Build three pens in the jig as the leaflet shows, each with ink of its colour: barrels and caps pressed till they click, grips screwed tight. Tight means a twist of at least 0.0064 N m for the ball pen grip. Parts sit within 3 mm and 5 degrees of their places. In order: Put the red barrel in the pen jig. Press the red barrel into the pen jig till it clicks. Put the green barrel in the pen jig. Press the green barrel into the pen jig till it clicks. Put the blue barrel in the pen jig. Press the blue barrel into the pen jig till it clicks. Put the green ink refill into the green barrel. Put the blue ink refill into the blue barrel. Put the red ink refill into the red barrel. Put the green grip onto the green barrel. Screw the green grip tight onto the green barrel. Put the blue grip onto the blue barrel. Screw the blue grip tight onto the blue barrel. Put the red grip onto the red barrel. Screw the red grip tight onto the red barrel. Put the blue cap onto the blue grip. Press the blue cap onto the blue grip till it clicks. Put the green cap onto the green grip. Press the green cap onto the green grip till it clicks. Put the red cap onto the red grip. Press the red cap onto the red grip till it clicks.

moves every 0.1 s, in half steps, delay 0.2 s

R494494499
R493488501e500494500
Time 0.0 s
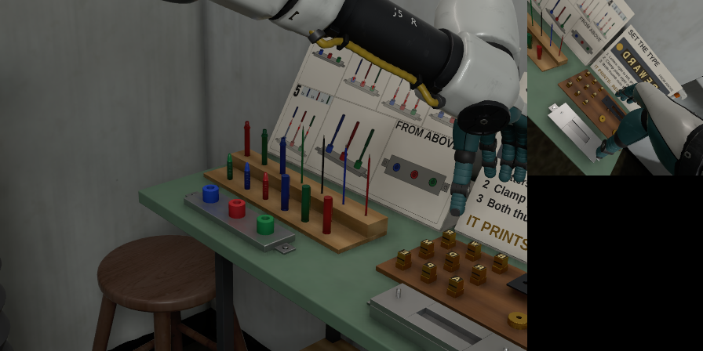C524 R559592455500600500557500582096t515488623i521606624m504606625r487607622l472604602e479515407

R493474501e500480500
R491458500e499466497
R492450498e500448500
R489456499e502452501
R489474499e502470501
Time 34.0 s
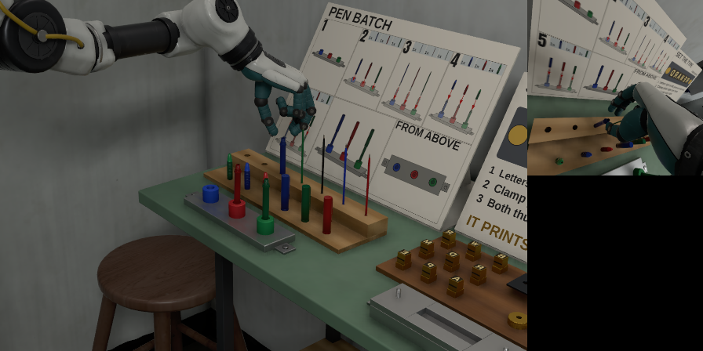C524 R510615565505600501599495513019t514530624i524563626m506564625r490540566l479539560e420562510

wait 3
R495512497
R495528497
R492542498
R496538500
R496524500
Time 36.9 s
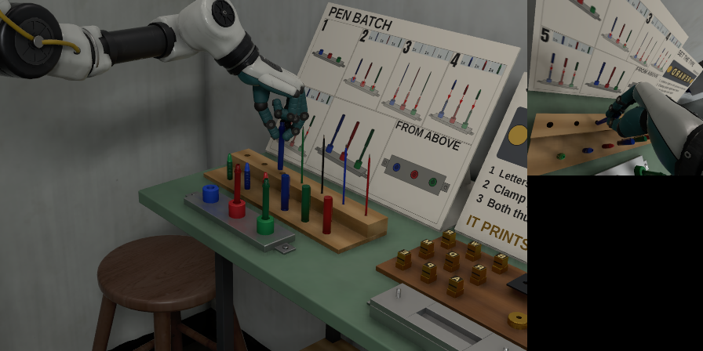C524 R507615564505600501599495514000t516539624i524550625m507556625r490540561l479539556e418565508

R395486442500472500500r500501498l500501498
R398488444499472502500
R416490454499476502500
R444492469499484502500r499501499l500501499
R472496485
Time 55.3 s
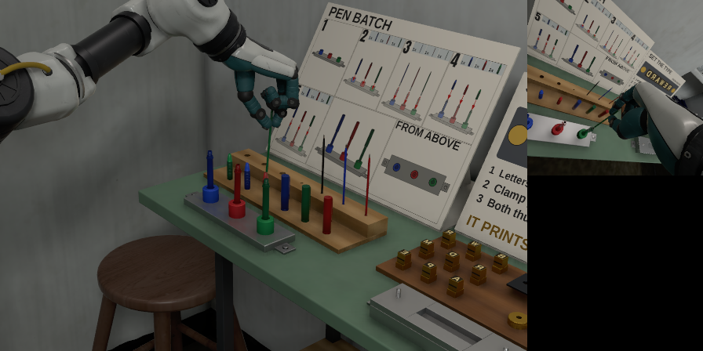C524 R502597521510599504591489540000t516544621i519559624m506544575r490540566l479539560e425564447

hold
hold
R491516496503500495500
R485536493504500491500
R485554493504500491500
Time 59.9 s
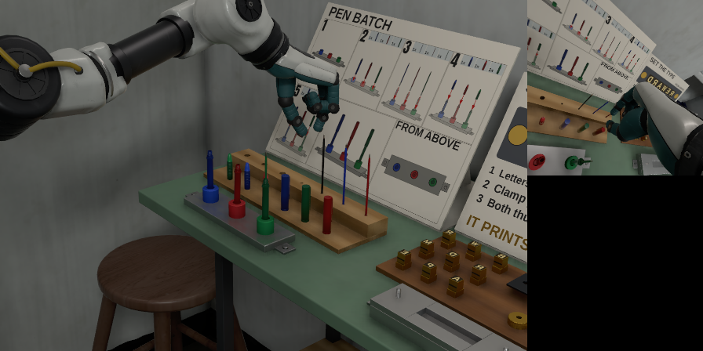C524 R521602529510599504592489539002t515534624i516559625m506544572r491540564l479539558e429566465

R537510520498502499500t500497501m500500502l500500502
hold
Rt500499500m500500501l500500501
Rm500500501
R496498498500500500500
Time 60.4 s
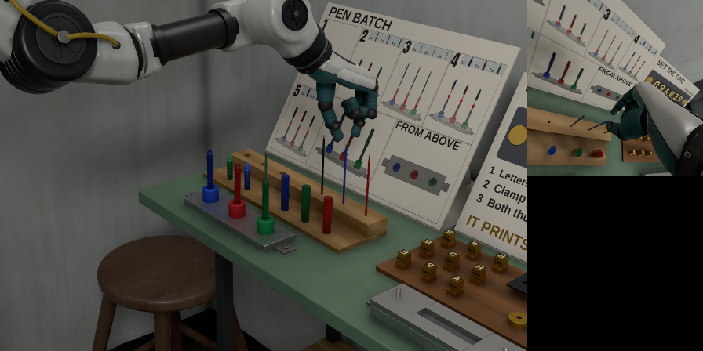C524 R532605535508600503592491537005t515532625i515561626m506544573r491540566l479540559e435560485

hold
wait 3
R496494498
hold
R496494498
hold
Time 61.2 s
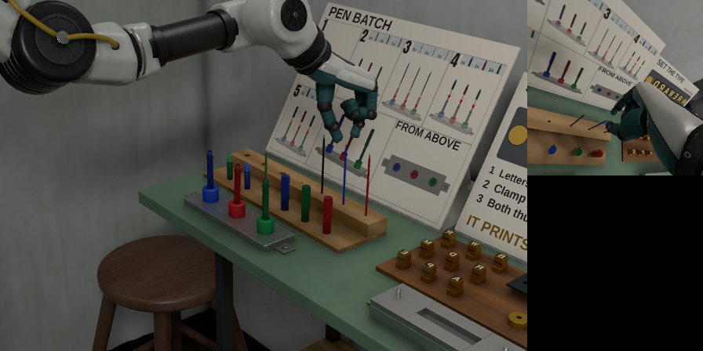C524 R532606535508600503592491537005t515532625i515561626m506544574r491540566l479539560e435560484

hold
R497506496
R498520495
R495534496
R496536498
R496536500
R497530501
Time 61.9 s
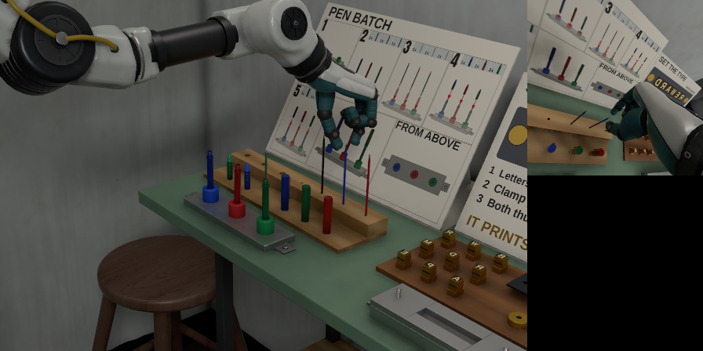C524 R532609534508600503592491537005t515532625i515561626m506544574r491540566l479539560e435561485

R497518501
hold
hold
hold
Rt500505499i501498500
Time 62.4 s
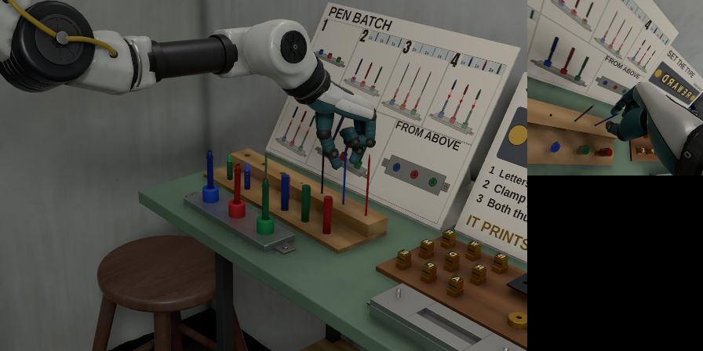C524 R532616534508600503592491537005t515532625i515561626m506544574r491540566l479539560e434561487

hold
Rt501505499
Rt501505498i501498499
Rt501505498i501498499
Rt501505498i501498499
Rt501505498i501498499
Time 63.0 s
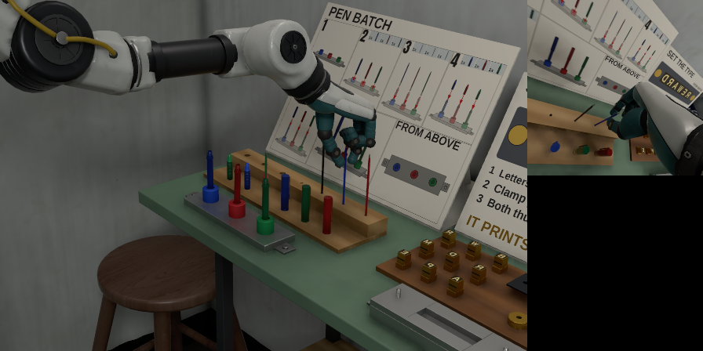C524 R532616534508600503592491537000t516539623i517558625m506544574r491540566l479539560e434561487

Rt501505498
Rt500505498
Rt500505498
hold
hold
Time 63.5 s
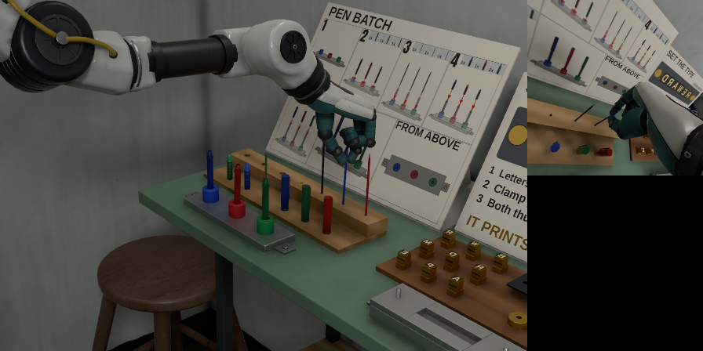C524 R532616534508600503592491537000t516543621i518558625m506544574r491540566l479539560e434561487

R496468498
R496438498
R496414500
R487418505498500504500
R465438514495498511500
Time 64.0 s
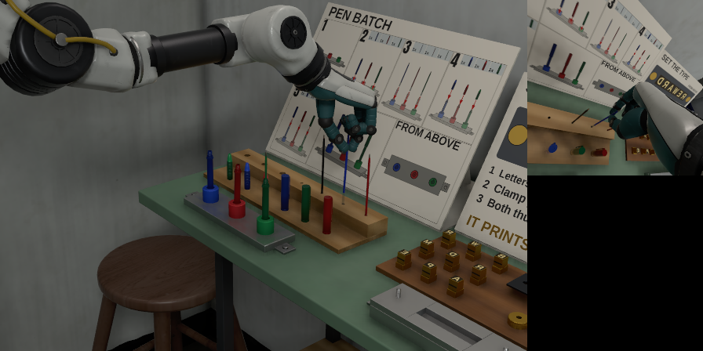C524 R532609534509600503592491537000t516544621i518558625m506544574r491540566l479539560e434561485

R438458529493498521500
R406474545487498532500
R386476555483498541500
R375478561482498544500
R380478559482498543500
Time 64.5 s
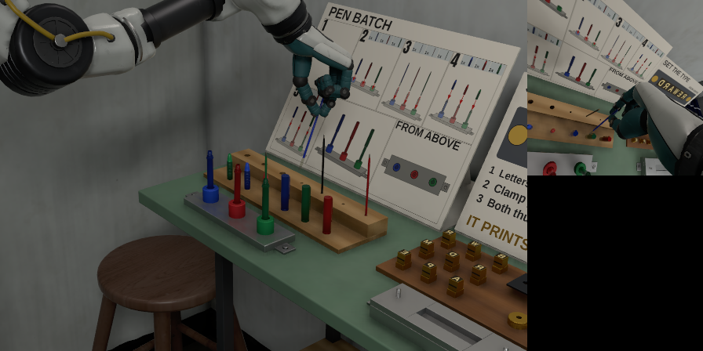C524 R518598540493600497592507538000t516544621i518559625m506544574r491540566l479539560e434561485

R398482548486498535500
R425486533490498526500
R458490520492500516500
R481494509497500507500
hold
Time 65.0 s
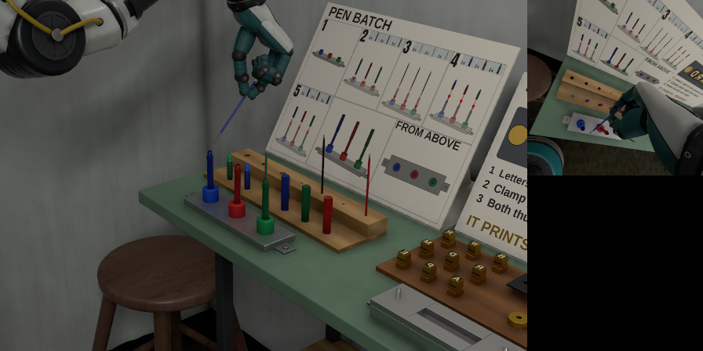C524 R494594551466593485585537537000t516544621i518559625m506544574r491540566l479539560e429561500

hold
R498496499
R504502502
R515510507
R518514508
hold
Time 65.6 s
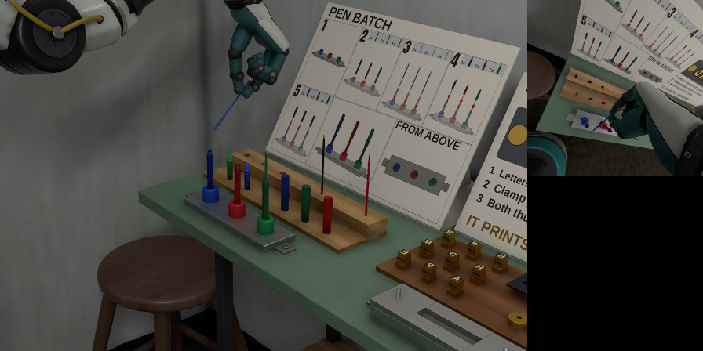C524 R493594551464592485585539536000t516544621i518559625m506544574r491540566l479539560e429560502

hold
R496496498
hold
R496498498
R490502502
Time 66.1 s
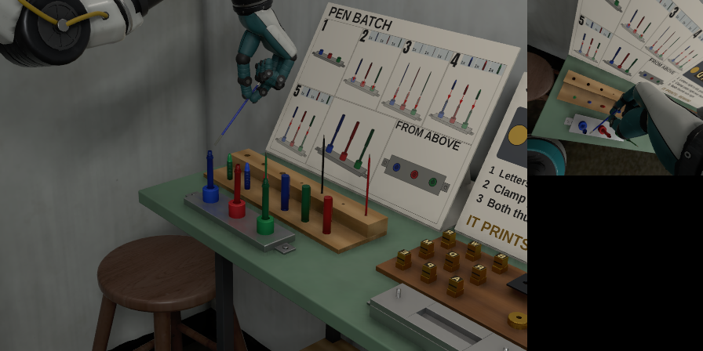C524 R496597552464592485585539536000t516544621i518559625m506544574r491540566l479539560e430559503

R482508505
R482506505
R490502502
R497500501
R500504500
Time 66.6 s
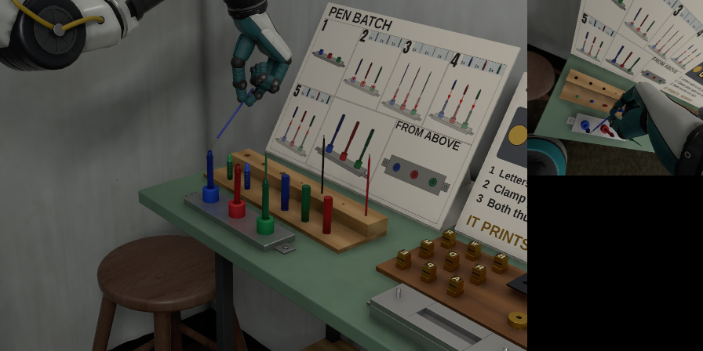C524 R494598553464592484585539536000t516544621i518559625m506544574r491540566l479539560e428560503

R502506501
R502506501
hold
hold
hold
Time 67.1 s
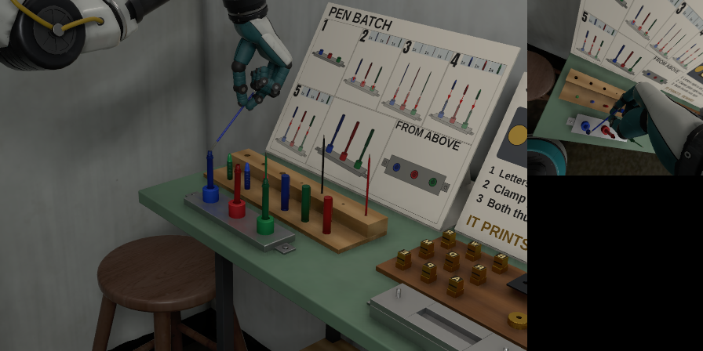C524 R494600553464592484585539536000t516544621i518559625m506544574r491540566l479539560e428560504

R486490496506500487500
R474482490512500475500
R461478484517500464500
R454478481519500458500
R450484479518500456500
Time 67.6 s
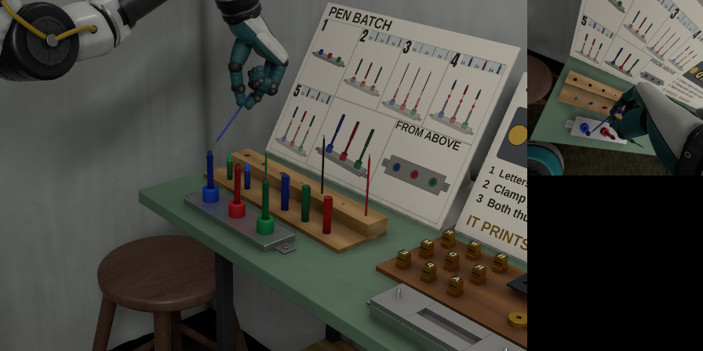C524 R493599553471595488587531538000t516544621i518559625m506544574r491540566l479539560e425564500

R450490479518500456500
R454498481519500458500
R459504483517500464500
R474504490510500478500
R488502497504500491500
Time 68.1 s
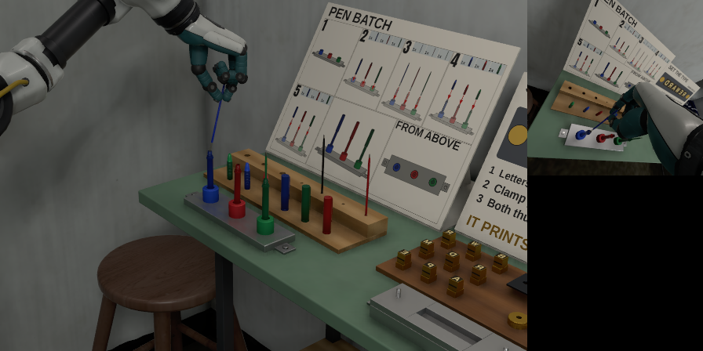C524 R483596549507600504592492540000t516544621i518559625m506544574r491540566l479539560e406579483

R497500501
hold
hold
hold
hold
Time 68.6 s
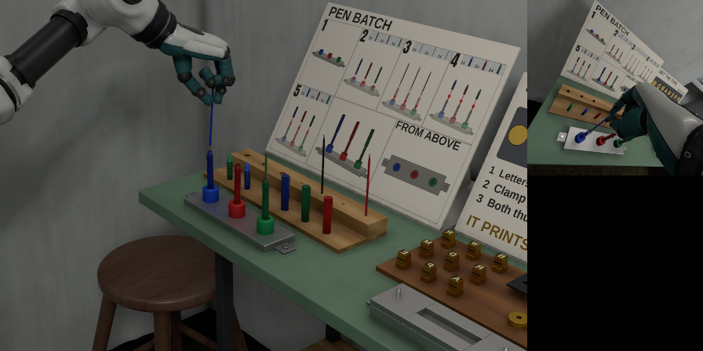C524 R481597547516598509590481539000t516544620i518559625m506544574r491540566l479539560e399581478

R499498502
hold
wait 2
R490516498503500493500
R483536494506500487500
R483554494503500488500
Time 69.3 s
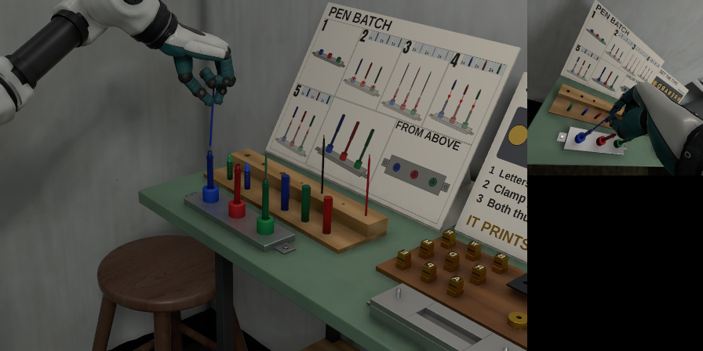C524 R481597547516598509590482539000t516544620i518559625m506544574r491540566l479539560e400581478

R490556498
R496554500501500498500
R498548499
R500534500
R499522502
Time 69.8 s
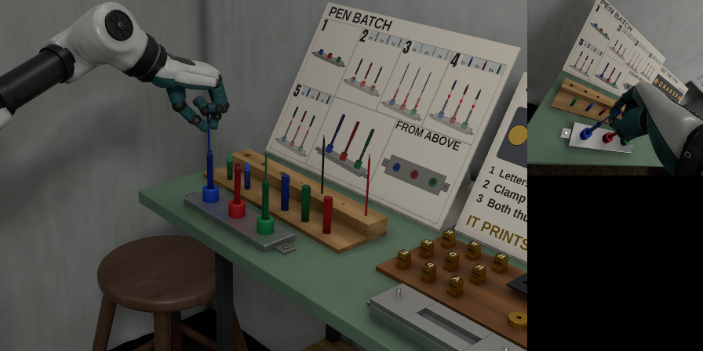C524 R479609547522597511589475538000t516544620i518559625m506544574r491540566l479539560e392583475

R497508501
hold
hold
hold
Rt500499500i499501500
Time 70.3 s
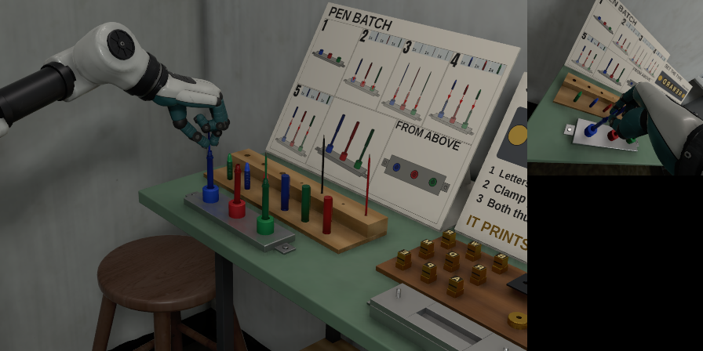C524 R479614547522597511589475538000t516544620i518559625m506544574r491540566l479539560e392583474

Rt501499500
hold
Rt501499500i500501500
Rt500498500
Rt499498500
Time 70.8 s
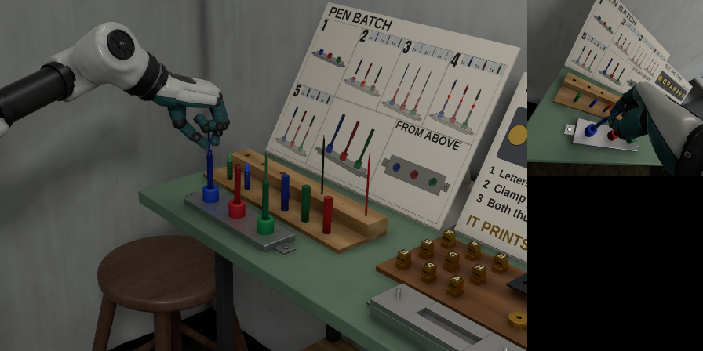C524 R479614547522597511589475538000t517543621i517560625m506544574r491540566l479539560e392583474

Rt499496501i501501500
Rt499496501
Rt499496501
Rt499496501i500501500
Rt499496501i500501500
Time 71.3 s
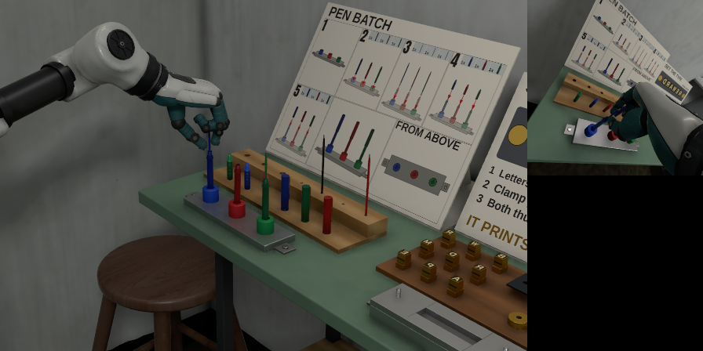C524 R479614547522597511589475538000t516539621i518561625m506544574r491540566l479539560e392583474

Rt499496501
Rt500496501i501501500
R497484501t500497502i497501500
R497462501t501500501i498499500m500500498r500500498l500500498
R508446497t500499501i497502500m499500500r499500500l500500499
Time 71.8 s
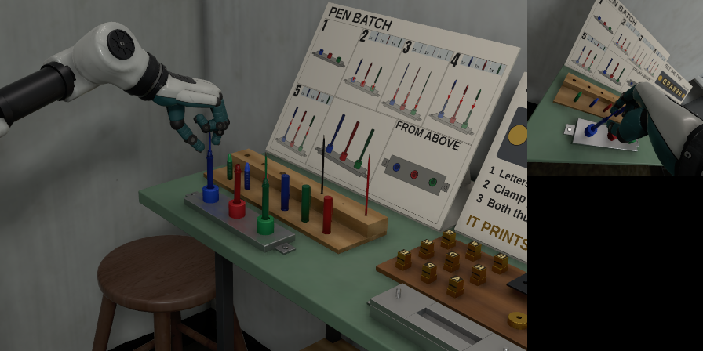C524 R479614547522597511589475538004t515534623i518562625m506544574r491540566l479539560e392583474

R526450492499496502500t500502500i499498500m500500499r499500499l500500499
R555466481496494503500t500501500i499500500m500500501r500500501l500500501
R587484470495490506500t500503500i500497500m500500499r500500499l500500499
R614494458494488508500t500499500i500501500m500500501r500500501l500500501
R628496454494486508500t500502500i500497500m500500499r500500499l501500500
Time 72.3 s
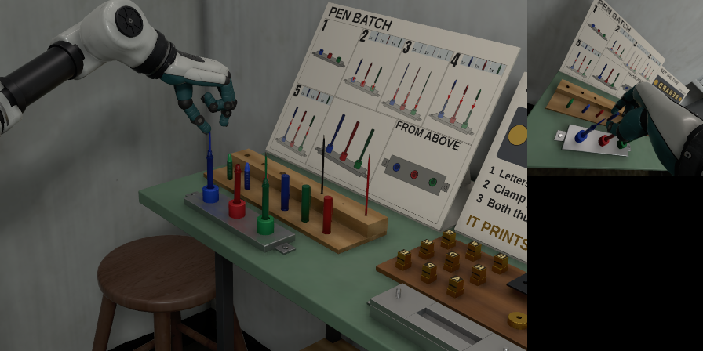C524 R484605545521597511588476540005t515533624i515562625m506544573r490540565l478539559e399581472

R631496451494484508500t500498500i500500501m500500501r500500501l501500501
R631496451494484508500m500500501
R630494453495486506500i500501500
R624494456495486506500
R609496460497488505500
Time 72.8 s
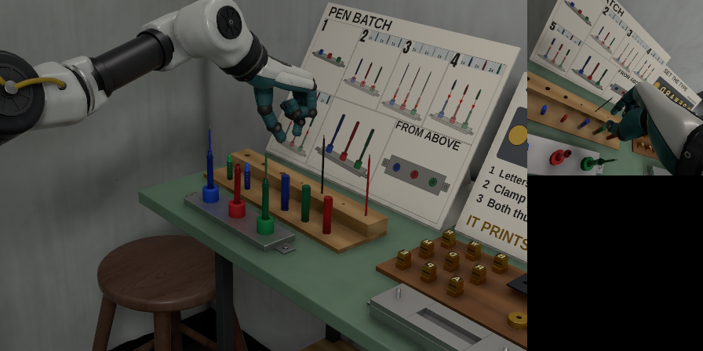C524 R513606534513599508584485552004t515533624i515561626m506543574r490540566l479539559e426569466

R586496467497490505500
R559498477496494503500
R527496490
R505498498
hold
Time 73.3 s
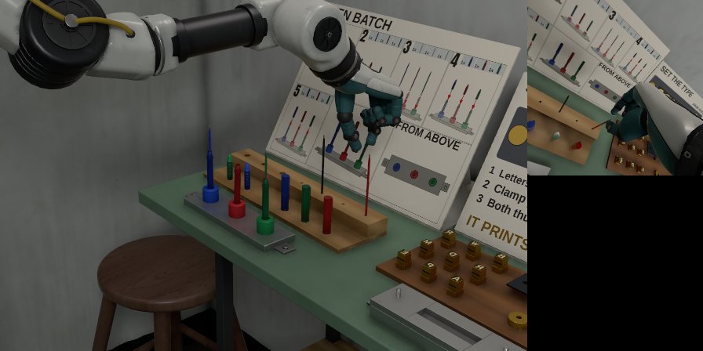C524 R539605525507600506580491560005t515532624i516561625m506544574r490540566l479539560e442554477

hold
hold
hold
R496506498
R497518496
R497532496
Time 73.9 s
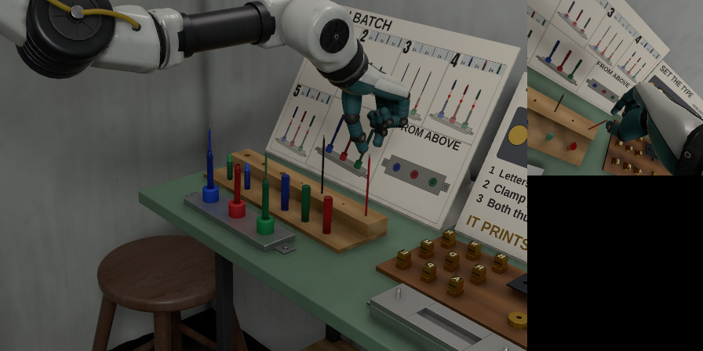C524 R540606525507600505580491560005t515532624i516561625m506544574r490540566l479539560e443553479

R496536498
R496536498
R496530500
R496518500
hold
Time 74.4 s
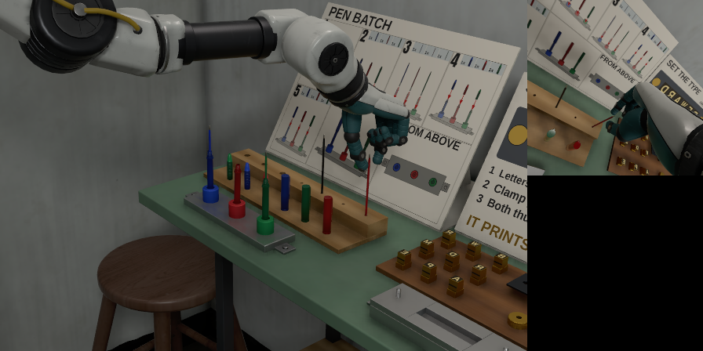C524 R540614524507600505580491560005t515532624i516561625m506544574r490540566l479539560e443552482

hold
R495494497
hold
hold
Rt500503499i501498499
